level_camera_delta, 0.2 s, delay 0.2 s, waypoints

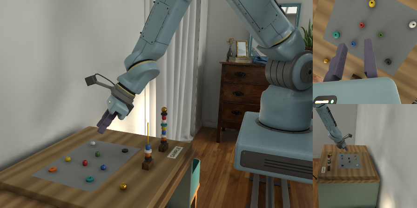R -150 247 688, -58 80 -15, -25 0 97, 32. Base. Camera 1144, 0 26 96, 100 -1 0

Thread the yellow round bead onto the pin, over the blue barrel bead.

R423549513500494500500 B500500500
